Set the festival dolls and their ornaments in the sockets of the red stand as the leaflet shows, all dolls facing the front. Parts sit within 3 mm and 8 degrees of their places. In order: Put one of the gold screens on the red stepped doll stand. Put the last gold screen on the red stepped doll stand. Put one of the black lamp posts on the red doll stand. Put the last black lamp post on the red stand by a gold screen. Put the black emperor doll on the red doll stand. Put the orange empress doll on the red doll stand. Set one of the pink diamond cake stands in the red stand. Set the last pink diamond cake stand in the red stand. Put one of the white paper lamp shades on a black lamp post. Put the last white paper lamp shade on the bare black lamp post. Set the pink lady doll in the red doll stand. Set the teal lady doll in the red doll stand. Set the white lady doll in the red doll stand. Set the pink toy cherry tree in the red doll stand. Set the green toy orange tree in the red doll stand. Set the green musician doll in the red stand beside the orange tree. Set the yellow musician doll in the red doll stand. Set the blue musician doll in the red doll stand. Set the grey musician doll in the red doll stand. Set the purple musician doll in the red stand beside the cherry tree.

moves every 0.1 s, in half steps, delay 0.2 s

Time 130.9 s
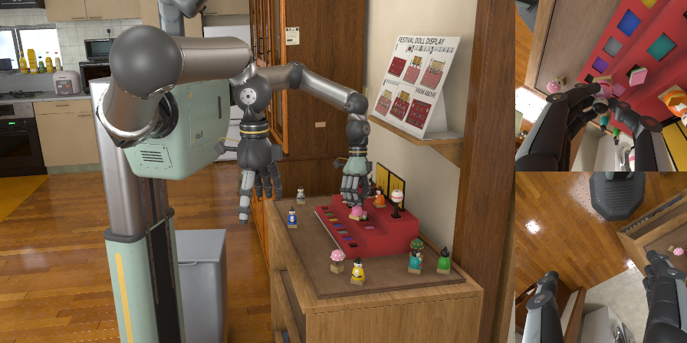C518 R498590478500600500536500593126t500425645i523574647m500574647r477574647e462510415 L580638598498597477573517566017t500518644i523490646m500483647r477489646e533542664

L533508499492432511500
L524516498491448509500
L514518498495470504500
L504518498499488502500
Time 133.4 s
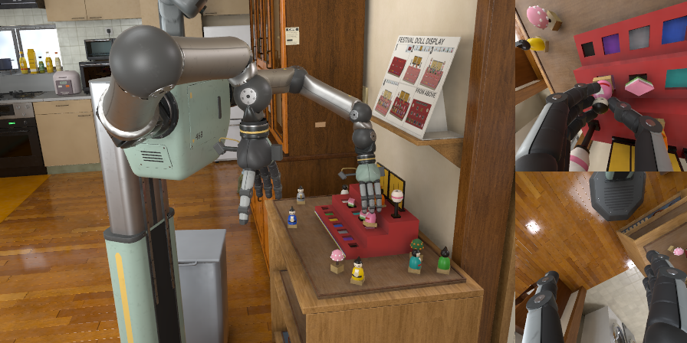C518 R498590478500600500536500593126t500425645i523574647m500574647r477574647e462510415 L590645598506595470514529595017t500518644i523490646m500483647r477489646e533546664

L501498506
L498500499504500495500
L495502494510500493500
L490502490514500491500
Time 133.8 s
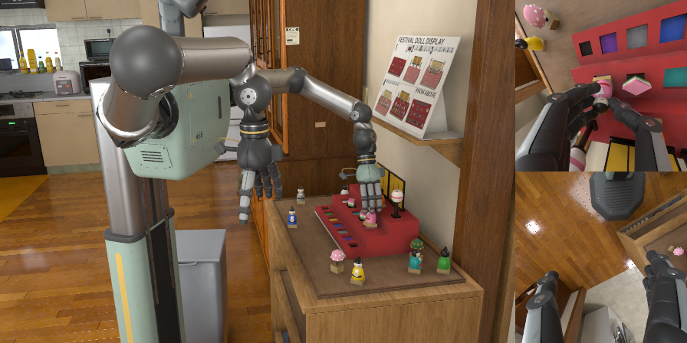C518 R498590478500600500536500593126t500425645i523574647m500574647r477574647e462510415 L591645599506595470514529595017t500518644i523490646m500484647r477489646e533546664

L491502489513500489500
L491502489513500489500
L490502490514500491500
L491502491513500492500
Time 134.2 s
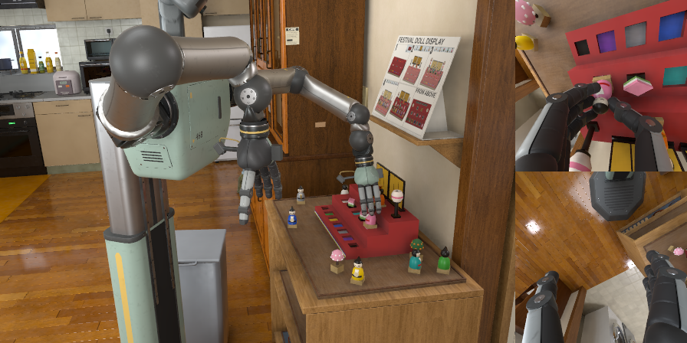C518 R498590478500600500536500593126t500425645i523574647m500574647r477574647e462510415 L590646598513597478516520597017t500518644i523490646m500484647r477489646e534546663

L493502493510500493500
L494502495
hold
hold
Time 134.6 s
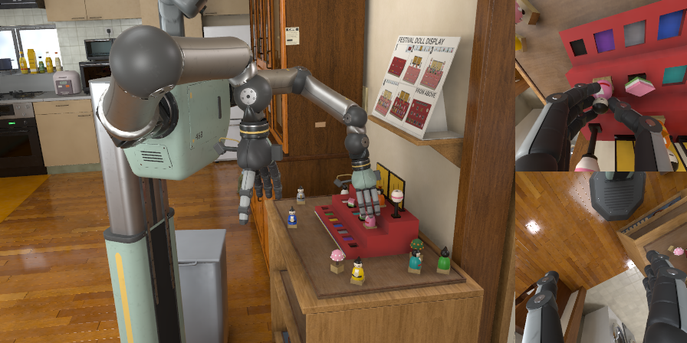C518 R498590478500600500536500593126t500425645i523574647m500574647r477574647e462510415 L589647596519597487517510598017t500518644i523490646m500484647r477489646e536546661

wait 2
Lt500497499m500505498
L498496499t500499500m500501500
Lt500501500m500499500
Li500499500r500499500
Lt500501500i500498500m500499500r500498500
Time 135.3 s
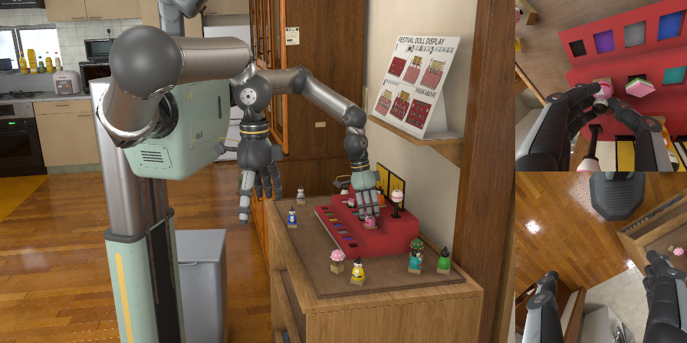C518 R498590478500600500536500593126t500425645i523574647m500574647r477574647e462510415 L589647596520597487517510598017t500518644i523490646m500483647r477489646e537546661

L497496500t500501500
L497484500t500504500i500496500m500497500r500496500
L494470501t500506500i500491501m500495500r500491501
L488458499i500490501m500496499r500491501e494484508
L476454495e493482510
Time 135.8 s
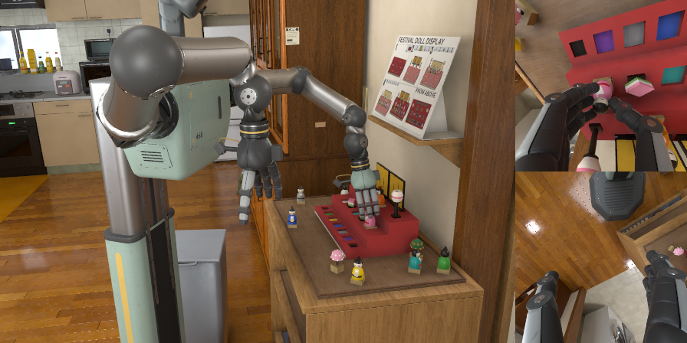C518 R498590478500600500536500593126t500425645i523574647m500574647r477574647e462510415 L589646596519597487517510598021t500521645i523488646m500481647r477487646e536546661

L461456479500498503500t500501500i500496500e500486500
L452464458501496506500t500501500i500497500m500498500r500497500e515488483
L470484429503490510500t500503500i500495500m500496500r500495500e550490448
L499502406503486512500r500496500e578494409
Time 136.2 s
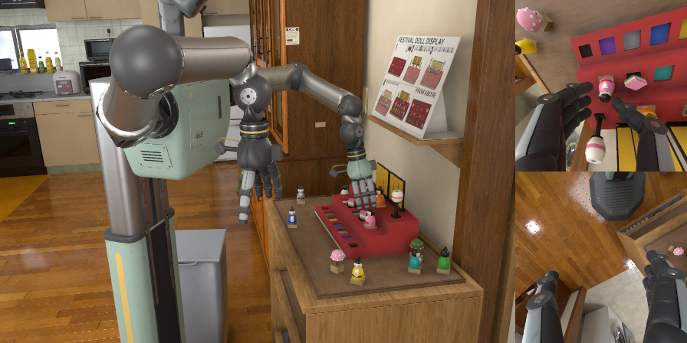C518 R498590478500600500536500593126t500425645i523574647m500574647r477574647e462510415 L584637594519597487516510598030t500525645i523479646m500478646r477478647e534543663

L531520399504486515500e584500388
L553534403504484515500e578510379
L568540413503486512500e563520375
L577542425502488511500e550526376
